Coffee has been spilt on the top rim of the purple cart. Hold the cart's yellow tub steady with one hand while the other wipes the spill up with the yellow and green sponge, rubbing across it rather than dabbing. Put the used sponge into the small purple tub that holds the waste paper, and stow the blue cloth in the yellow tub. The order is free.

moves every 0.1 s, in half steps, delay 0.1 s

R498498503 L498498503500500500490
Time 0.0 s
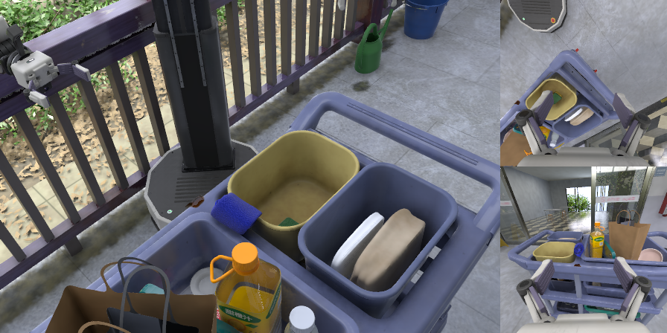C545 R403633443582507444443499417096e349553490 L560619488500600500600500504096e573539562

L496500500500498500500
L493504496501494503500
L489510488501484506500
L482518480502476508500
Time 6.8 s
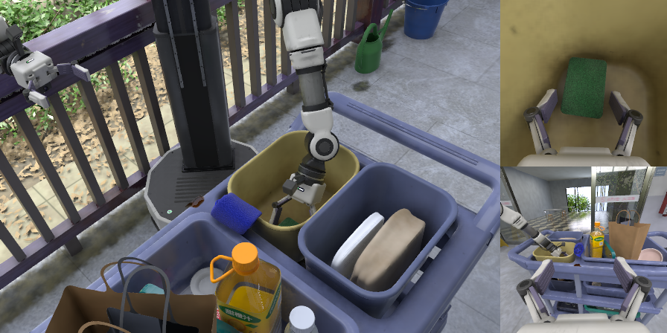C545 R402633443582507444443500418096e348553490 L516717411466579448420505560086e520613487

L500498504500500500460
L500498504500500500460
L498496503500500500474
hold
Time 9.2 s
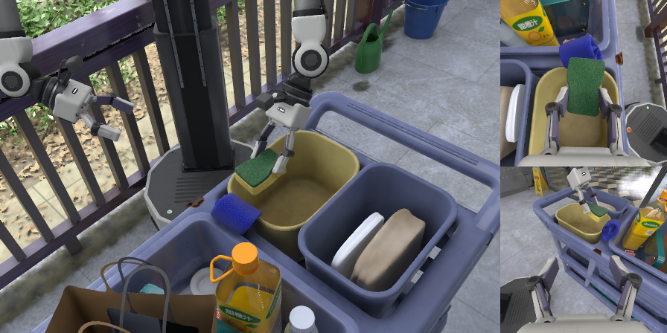C545 R431650434587548493496493400084e379558484 L502664419458579455431504572046e521559491

R555534483505470526500 L379498552505544503500
R557534484503470525500 L380512550504544505500
R558538489502474523500 L388524548504542505500
R559542496503480518500 L403528543502538504500
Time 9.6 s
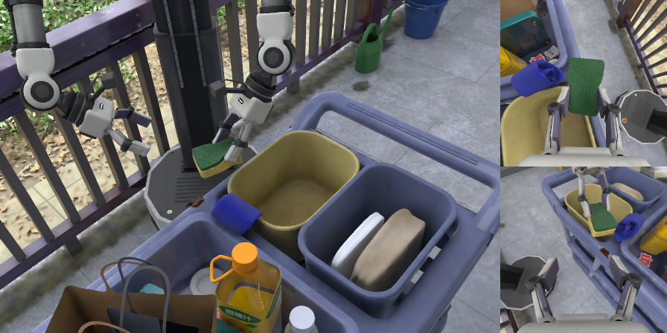C545 R442658430577563512517497402084e391568482 L479664428447579471453502588045e508556490

R553542505502488513500 L424524535502528504500
R544538509 L449516525501518503500
R533530511 L474506515501510503500
R528526512498500499500
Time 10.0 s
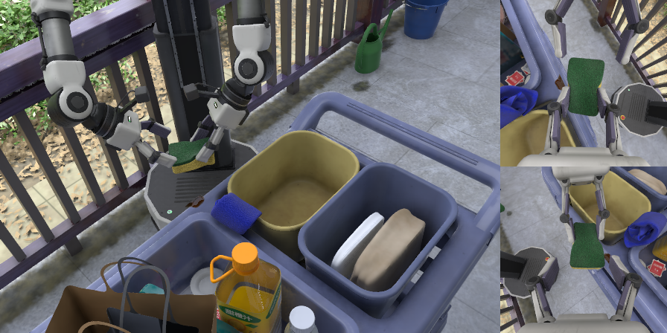C545 R452666431570568519525501403084e399578482 L467668433442579481469500595045e497559488

R521516508 L498500503500502500500
R513512506
R504504505
L498498503
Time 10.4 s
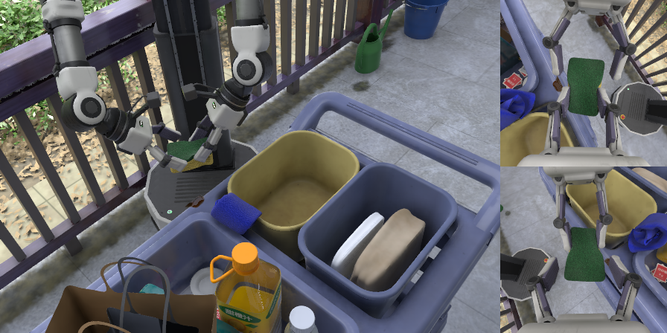C545 R456669431571568519525500403084e401582482 L466669434441579482470500595045e497560488

hold
hold
hold
hold
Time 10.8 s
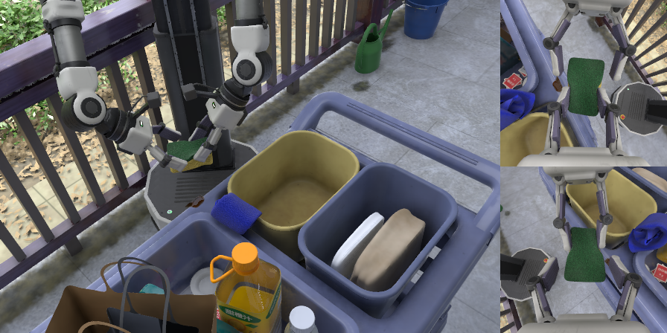C545 R455669432571568518525500403084e401582482 L466669434441579482470500595045e497560488

hold
R497496505
hold
hold
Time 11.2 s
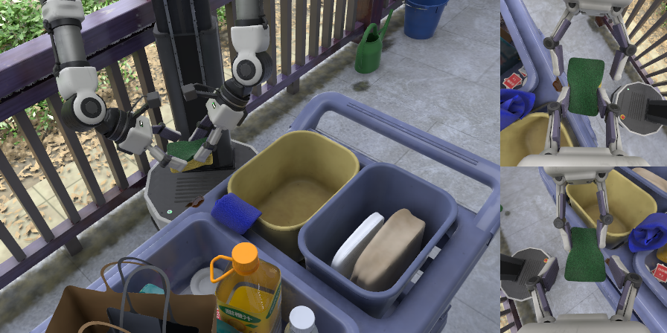C545 R455669432571568518525500403084e401582482 L466669434441579482470500595045e497560488

hold
R500498504500500500460
R498498503500500500460
R498498503500500500460
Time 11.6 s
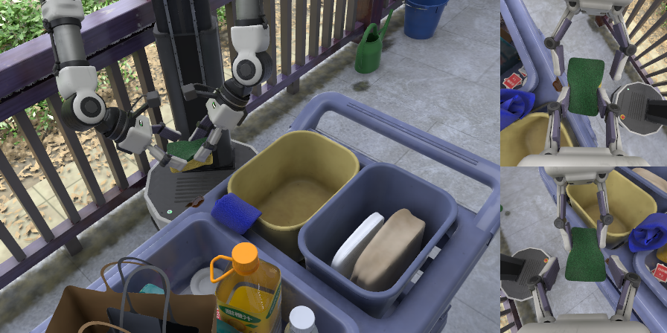C545 R455669432571568518525500403075e401582482 L466669434441579482470500595045e497560488

R498498503500500500469
hold
hold
hold
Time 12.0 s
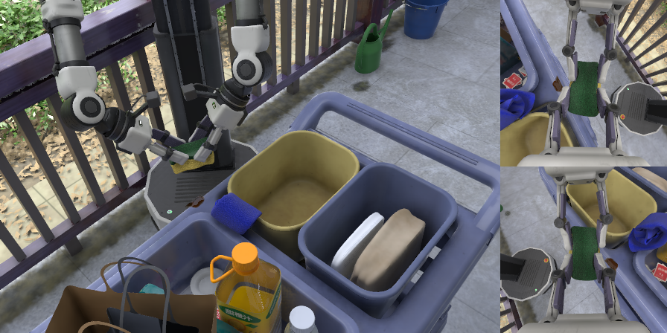C545 R455669432571568518525500403036e401582482 L466669434441579482470500595045e497560488

R500498504
hold
hold
L498498503500500500529
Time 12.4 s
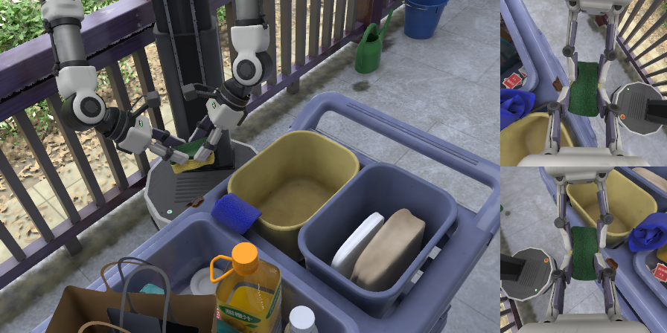C545 R455669432571568518525500403036e401582482 L466669434441579482470500595045e497560488

hold
hold
hold
hold
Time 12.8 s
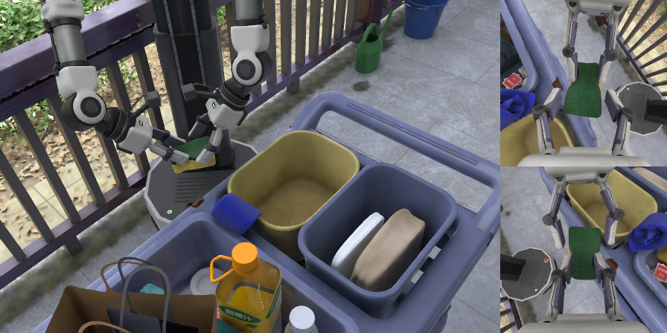C545 R455669432571568518525500403036e401582482 L466669434441579482470500595074e496560488

hold
hold
hold
L502494504
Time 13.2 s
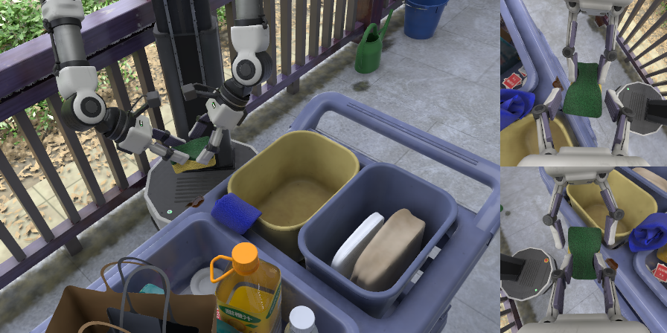C545 R455669432571568518525500403036e401582482 L466669434441579482470500595074e496560488

L507488504
L518474509500498500500
L532460513
L547460515501490498500
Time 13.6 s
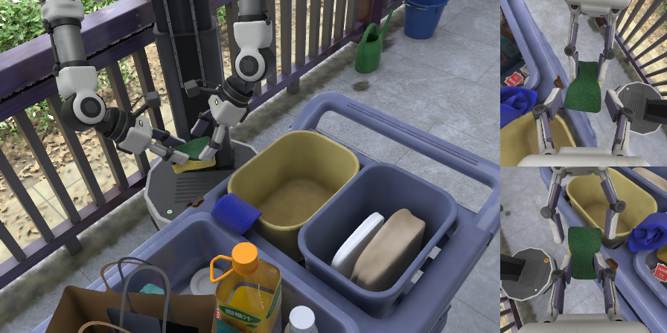C545 R455669432571568518525500403036e401582482 L468666434441579481469500595074e498558489

L560480514502476497500
R499498502500502500500 L563504508504464493500
R499498494500506500500 L559522504505458491500
R497500482500514500500 L553532502505458491500
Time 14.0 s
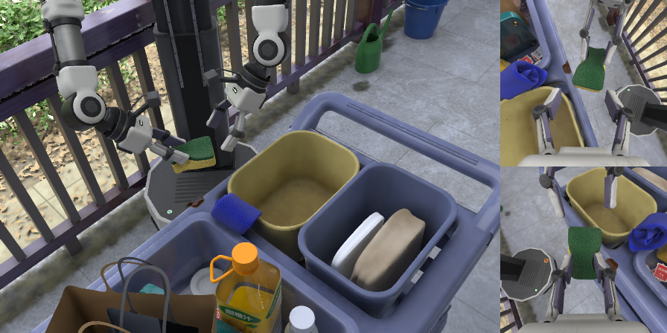C545 R455669432571568518524500403036e401582482 L480663436447581473454499589074e506552492

R496500469499522502500 L548538502505458491500
R493500458501530503500 L540544499503462492500
R493502451500536504500 L529554495503468492500
R494510445498538503500 L514562490501476494500
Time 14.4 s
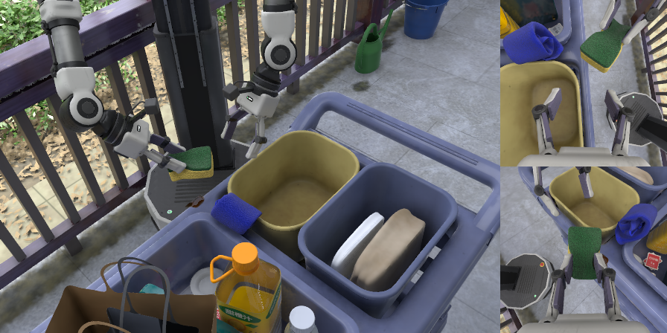C545 R455669425572569507509501400036e401582482 L489671435459584463432499574074e510554492

R498524442498538503500 L498560487
R502540452499530502500 L489552488
R507548469499518502500 L486544489
R507544488 L486534492
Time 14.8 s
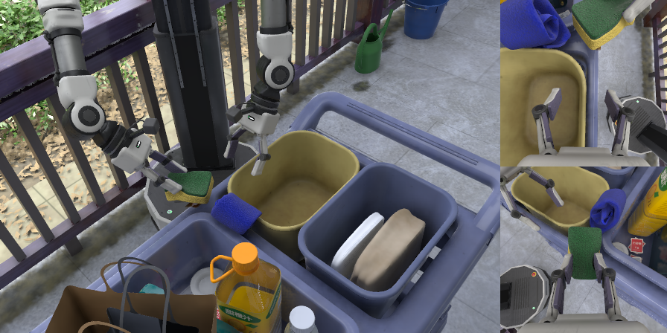C545 R455675414570571492488501401036e400588481 L489682433464585461427500568074e508563488

R506532499 L489522495
R502518501 L493510500
hold
hold
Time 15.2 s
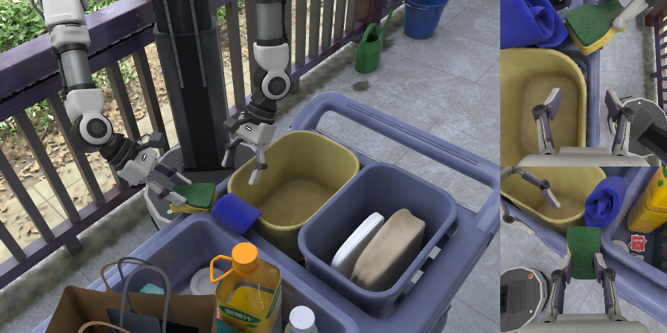C545 R456681413570571490486500401036e400597481 L488687431464585461427500568074e506568486

R499496506500502500500
hold
hold
L498498503500500500460
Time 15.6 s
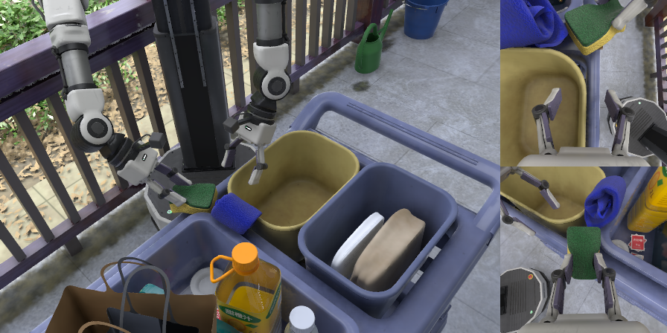C545 R456681413570571490485500401036e400597481 L488687431464585461427500568074e506568486

L498498503500500500460
L498498503500500500460
L498500503500500500460
L498500503500500500476
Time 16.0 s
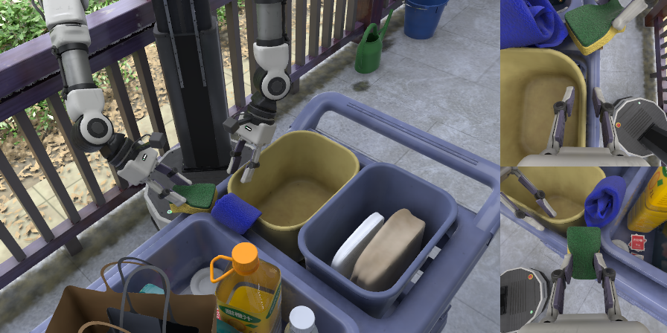C545 R456681413570571490485500401036e400597481 L488687431464585461427500568027e506568486

hold
hold
hold
L497498505500500500495
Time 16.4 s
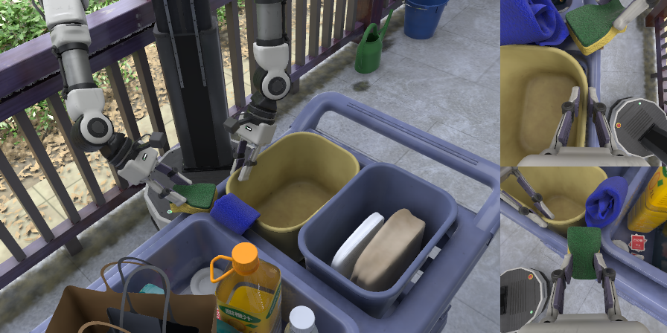C545 R456681413569571490485500401036e400597481 L488687431464585461427500568013e506569486

hold
hold
L497500505
hold
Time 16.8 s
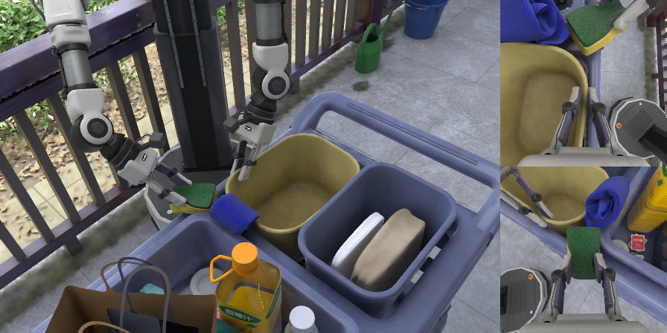C545 R456681413570571490485500401036e400597481 L488686431465585460426501567012e505568486

R498498503
hold
hold
hold
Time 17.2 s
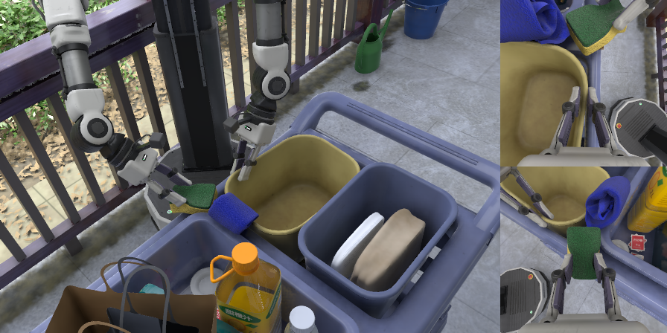C545 R456681413570571490485500401036e400597481 L488687431464585460426501568012e505568486

R497506505
R497518505498500499500
R501524510
R508518517
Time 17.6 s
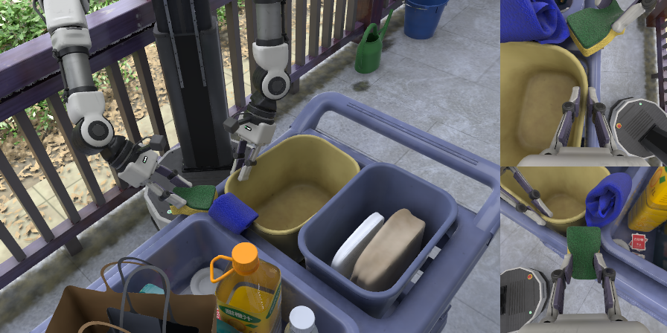C545 R456683413570571490485500401036e400599481 L488687431464585460426501568012e505568486

R520508532
R534500544
R539498548
R535500543
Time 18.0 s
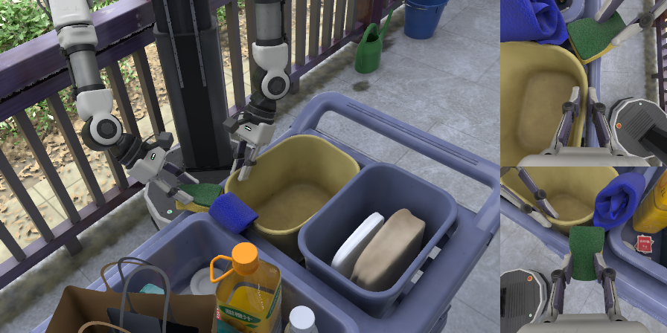C545 R460684418570571489485499401036e403596482 L488687431465585460426501567012e505569486

R517502525
R499502506
R481502486
R465502469
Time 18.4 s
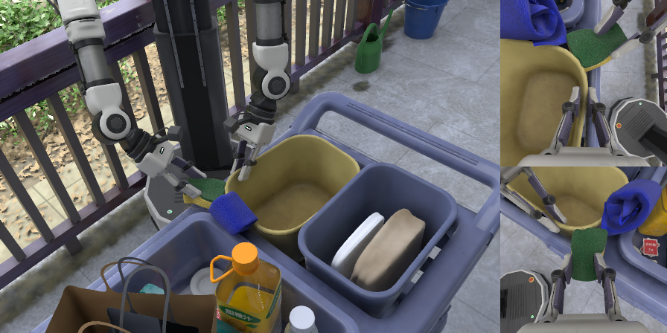C545 R463685420570571489485499401036e406593483 L488687431465585460426501568012e505569486

R461500464
R463502468
hold
R498502503
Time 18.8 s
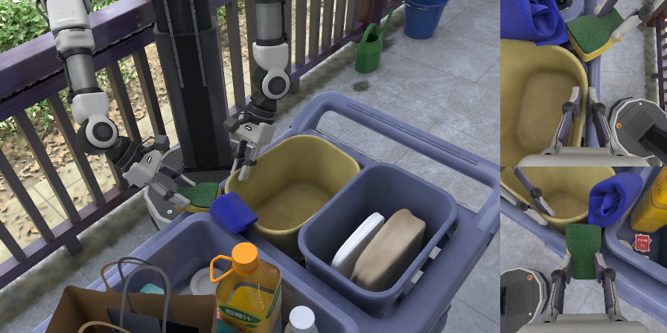C545 R457685414570571490486500401036e401599482 L488687431465585460426501567012e505569486

R517500525
R531500541
R535500545
R533502542 L498498503502502501500
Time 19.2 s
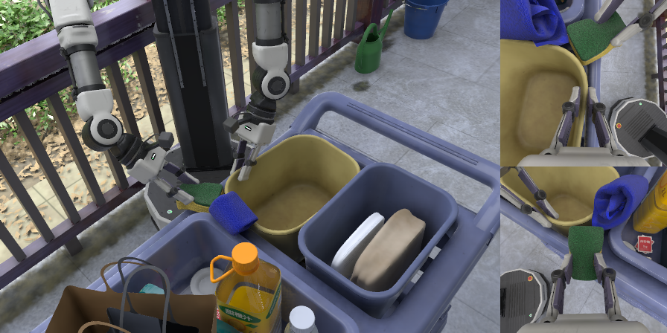C545 R460685418570571489485499401036e403597482 L488687431465585460426501567012e505569486

hold
R500502504
R481502486
R467502470
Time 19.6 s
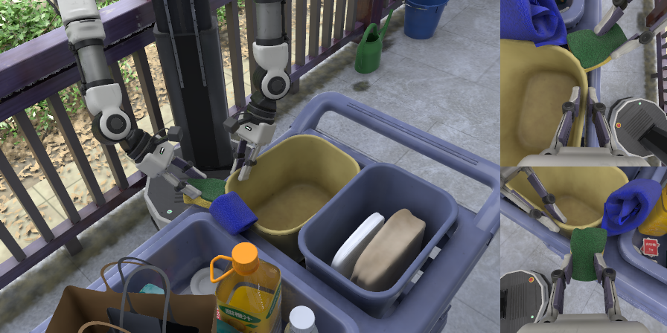C545 R463685420570571489485499401036e406593483 L488686431465585461426501567012e505568486

R461500464
R463502468
hold
R497502505
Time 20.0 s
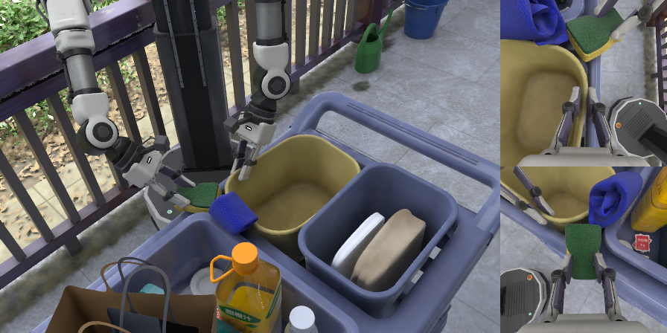C545 R457685414570571490486500401036e401600482 L488686431464585461426501568012e505568486

R517500525
R533500542 L497500505
R535502545
R533502542
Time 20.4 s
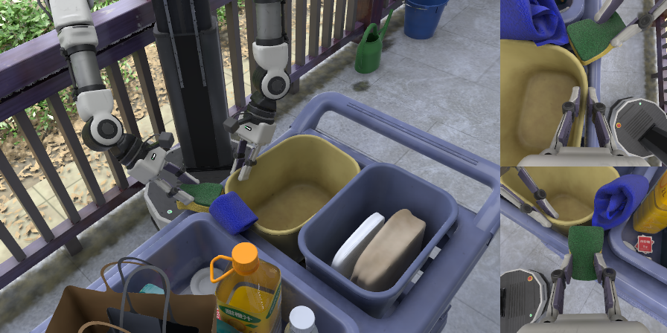C545 R461685418570571489485499401036e403597482 L488686431465585460426501567012e505568486

R522502530
R512502519
R504502512 L495500504
hold
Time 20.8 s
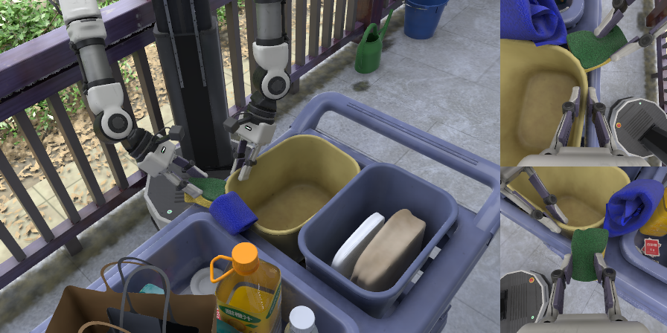C545 R464685421570571489485499401036e407593483 L488686431465585460426501568012e505568486

hold
R493500500
R483496497 L498500503
R471474498
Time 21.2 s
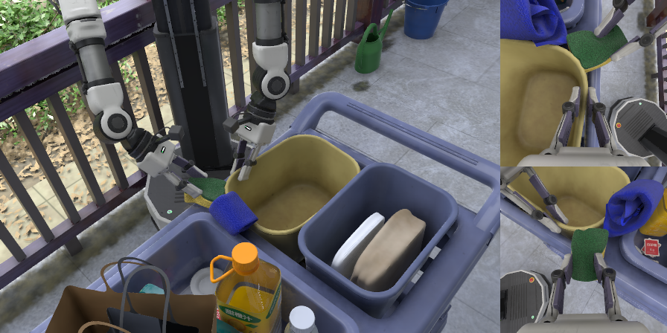C545 R463685421570571489485499401036e407593483 L488687431465585460426501567012e505568486

R464450508501494498500
R466436524501482498500
R475440536502468497500
R485456540502458497500
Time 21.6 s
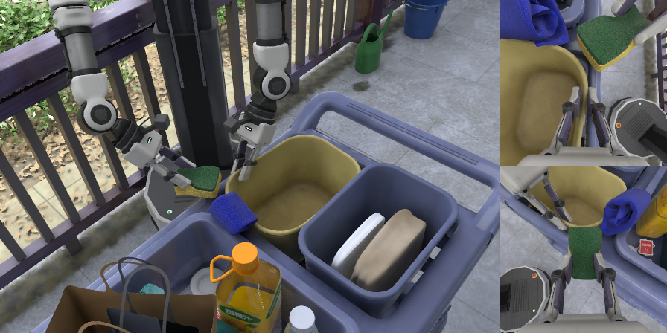C545 R458676423571570494492500400036e404585483 L488687431465585460426501567012e505569486

R490470536502454497500
R493478531502458497500
R492482528502462497500
R494488522502472497500
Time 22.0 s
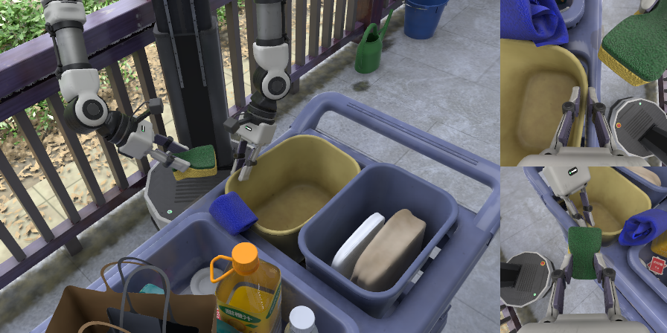C545 R456670429571569514519500402036e402584482 L488687431465585460426501567012e505568486

R495492516501480498500
R496494510
hold
hold
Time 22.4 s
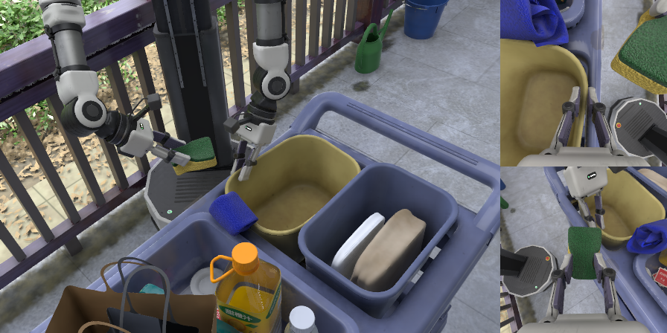C545 R456669431569568523531501405036e401586482 L488687431465585461426501567012e505568486

hold
L497500505502502501540
L497500505502502501540
L497498505500500500540
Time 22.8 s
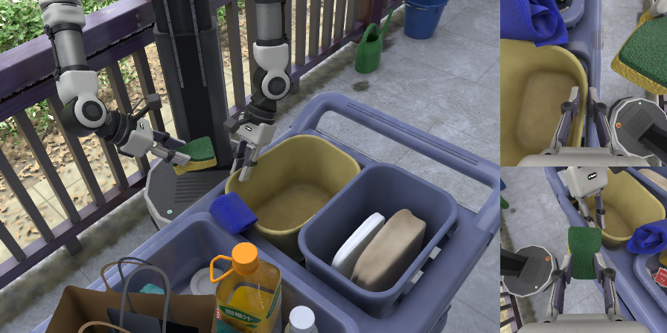C545 R456669431570568523531501405036e401586482 L488687431464585461426500568023e505568486

L497498505500500500540
L497498505500500500525
hold
hold
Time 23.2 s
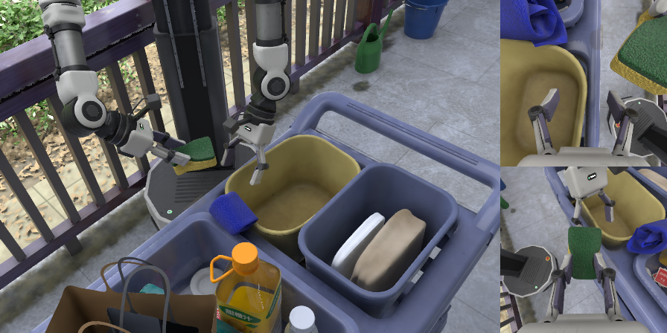C545 R456669431570568523531501405036e401586482 L488687431464585461427500568080e505569486

hold
hold
hold
L499492506
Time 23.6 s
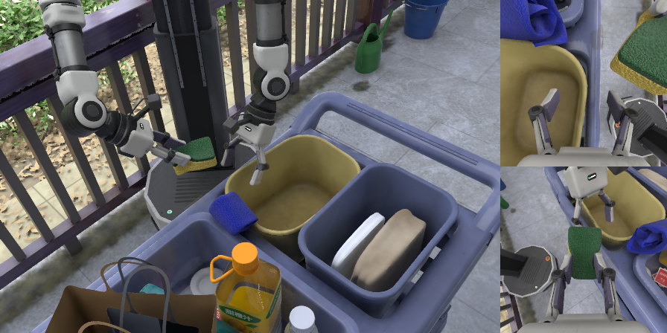C545 R456669431570568523531501405036e401586482 L488687431464585461427500568080e505569486

L502484508
L508468514
L512448522500502500500
L509428524499508502500
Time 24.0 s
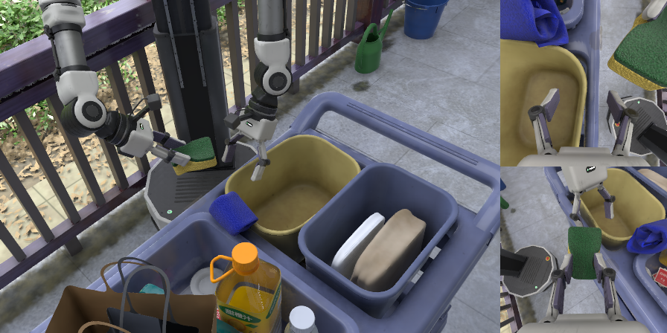C545 R456669431570568523531501405036e401586482 L489683432464585461426500568080e506566486

L495418527499518502500
L477422521500530504500
L460438515500538504500
L451454507500540504500
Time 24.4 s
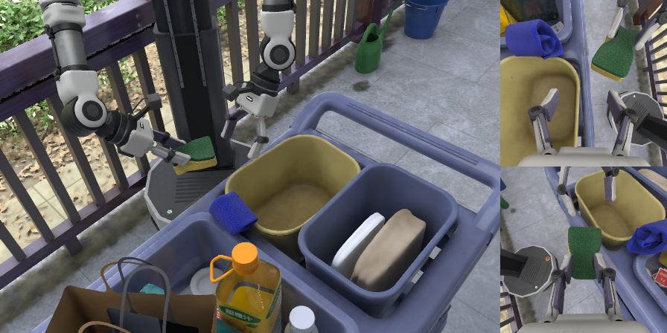C545 R456669431570568523531501405036e401586482 L488669436458584466436499577080e509554491

L446460504498542503500
L443470505498542503500
L437480503498540503500
L441500501498532503500
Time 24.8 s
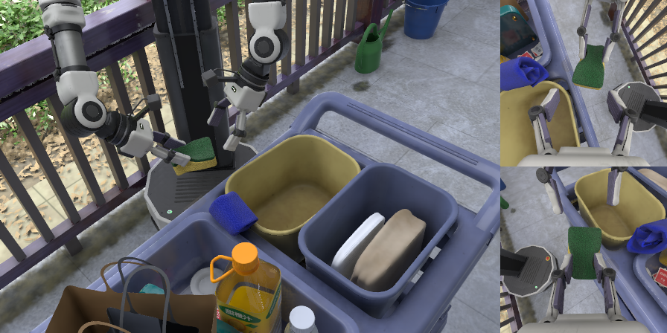C545 R456669431570568523531501405036e401586482 L478662436448583478459499591080e505550493

L450518497498520503500
L463532496
R498498503 L471534494
L479528496
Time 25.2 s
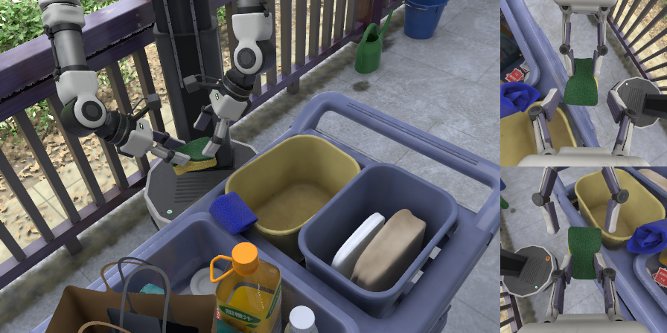C545 R456669431570568523530501405036e401586482 L469666435445582484471500596080e498555490

L485518498
L492508502500500500500
L496502502
hold
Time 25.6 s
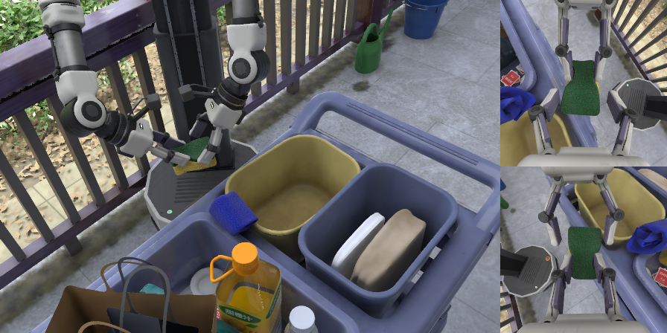C545 R456669431570568523530501405036e401586482 L466669435445582484471499596080e495559488

hold
L499498502500500500464
hold
hold
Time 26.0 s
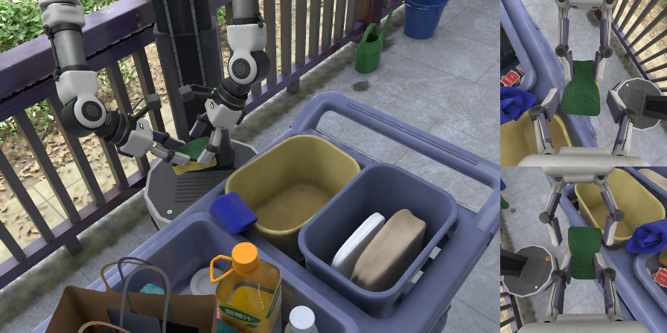C545 R456669431570568523530501405036e401586482 L466669434445582484471499596073e495559488

hold
hold
hold
hold
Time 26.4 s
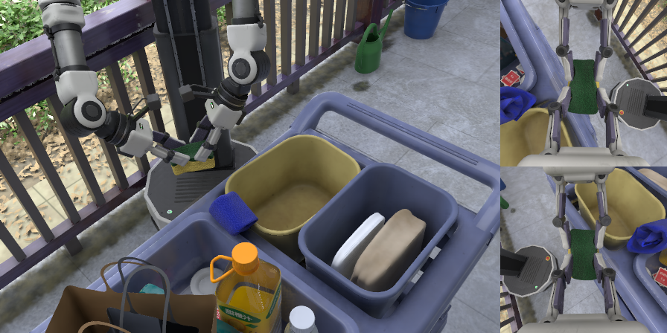C545 R455669431570568523530501405036e401586482 L466669434445582484471499596045e495559488

hold
R500498504500500500540
R500498504500500500540
R500498504500500500536
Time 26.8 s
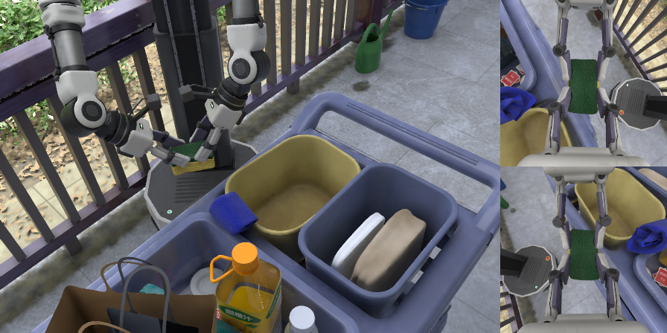C545 R456669431569568523531501405053e401586482 L466669434445582484471499596045e495559488

hold
hold
hold
hold
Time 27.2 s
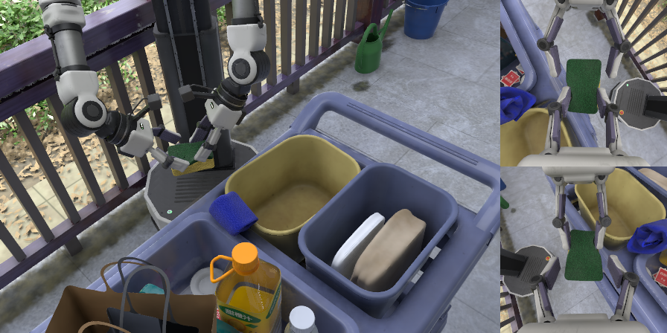C545 R456669431569568523531501405080e401586482 L466669434445582484471499596045e495559488

hold
R493494503
R490490501
R480480497 L503498502500498500500
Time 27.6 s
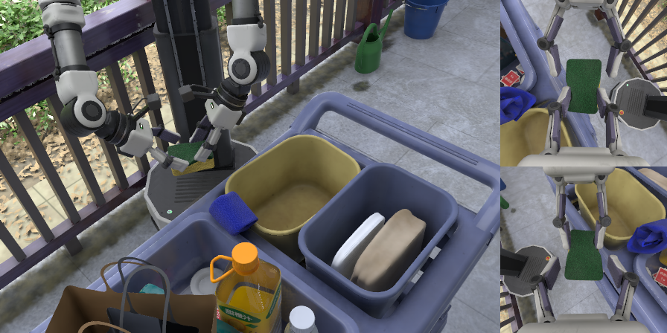C545 R455669431569568523530501405080e401586482 L466669434445582484471499596045e495559488

R468468494498500499500 L514498500500494500500
R450456497 L533498492500486500500
R435450507 L557496484498476499500
R421450522 L579496476498468499500
